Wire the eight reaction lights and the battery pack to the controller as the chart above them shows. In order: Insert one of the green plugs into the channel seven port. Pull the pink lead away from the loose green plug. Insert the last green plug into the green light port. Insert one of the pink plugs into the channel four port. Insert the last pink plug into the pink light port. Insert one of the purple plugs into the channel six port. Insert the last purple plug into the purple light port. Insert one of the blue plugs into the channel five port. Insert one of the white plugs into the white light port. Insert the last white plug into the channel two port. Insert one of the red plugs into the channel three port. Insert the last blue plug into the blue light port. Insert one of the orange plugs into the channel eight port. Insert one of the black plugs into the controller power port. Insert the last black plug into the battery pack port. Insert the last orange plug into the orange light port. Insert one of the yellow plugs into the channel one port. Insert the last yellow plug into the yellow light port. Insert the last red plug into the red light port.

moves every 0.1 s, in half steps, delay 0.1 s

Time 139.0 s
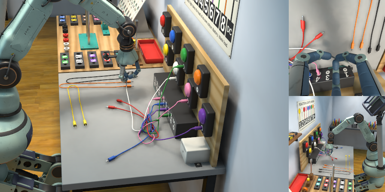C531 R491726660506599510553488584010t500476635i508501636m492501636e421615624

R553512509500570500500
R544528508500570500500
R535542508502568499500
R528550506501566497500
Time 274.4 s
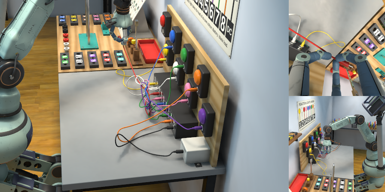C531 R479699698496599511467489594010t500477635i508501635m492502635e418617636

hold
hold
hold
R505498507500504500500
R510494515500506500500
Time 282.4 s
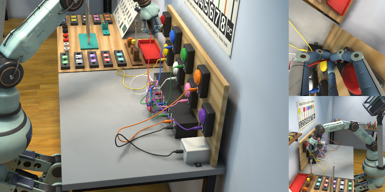C531 R522692712546588509587453518020t500475636i507488629m491489630e429632648

R508502503
R519500505
R528500506
R529500504
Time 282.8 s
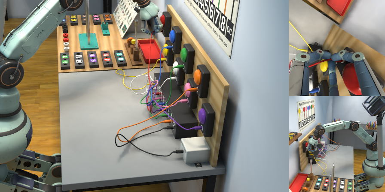C531 R522692712546589508587454518018t500475636i507489630m491490630e430633649

R525498503
hold
hold
R504498499
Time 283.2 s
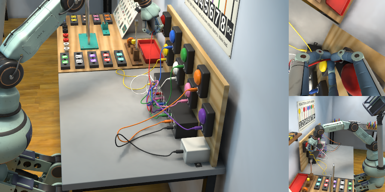C531 R523692713546589509587453518020t500475636i507488629m491488630e430634649

R487498494
R483500494
R485500495
R490498497
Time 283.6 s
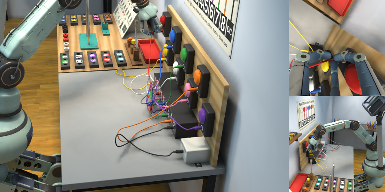C531 R520692712546588509586453518011t500476636i508498634m492499635e427629647

hold
hold
hold
Rt500502497i514512497m487512496
Ri517515496m485514495
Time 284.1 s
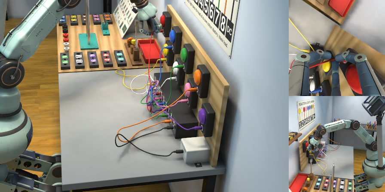C531 R519692711546588509587453518012t500476635i509501634m491502634e427629647

R500494500i518516495m484515495
R498492501t500500499i508507499m492507499
R494482500i500500502m500500502
R486468497i496497503m503497503
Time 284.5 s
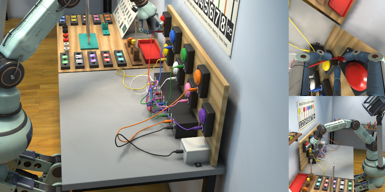C531 R518690711546588509586453518035t500477633i523514631m477515631e426628647

R472454494
R455442490
R432450479501494502500m501499500
R417466464501486504500
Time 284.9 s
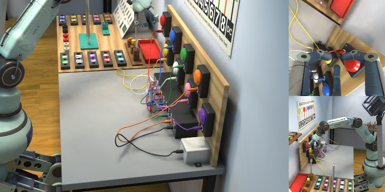C531 R509679709546588510586453519030t500477632i520512633m480512633e419619641

R425476435502482506500
R441478405503480507500
R471484382503478507500
R500490373503478507500
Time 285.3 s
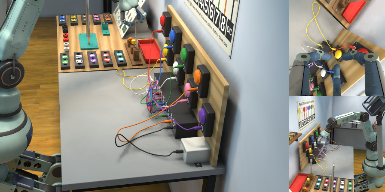C531 R496675690541589519584455531030t500477632i520512633m480512633e405607623

R517494373501478508500
R522496371500478506500
R522496371500480506500
R523496373500480506500
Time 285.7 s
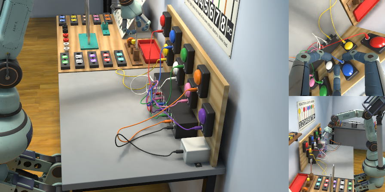C531 R500674663533591527580458543030t500477632i520512633m480512633e400604614

R524496375500480504500
R525496372500478504500
R521496374498478507500
R524496370498480507500
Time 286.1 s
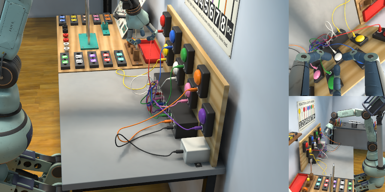C531 R505673635525591532574461555030t500477632i520512633m480512633e404605611

R524498375498480505500
R523498373498478505500
R522498371498478507500
R523498373498480507500
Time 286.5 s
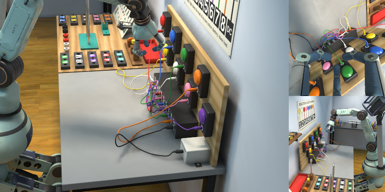C531 R510672608515592536566463566030t500477632i520512633m480512633e416610604

R525500376498480507500
R522498375498480505500
R520500387500482504500
R517500405500484504500
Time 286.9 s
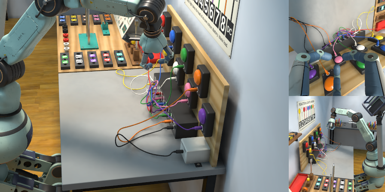C531 R514671582507593537557466575030t500477632i520512633m480512633e430622591

R514500426498488505500
R511500451499492503500
R506502476
hold
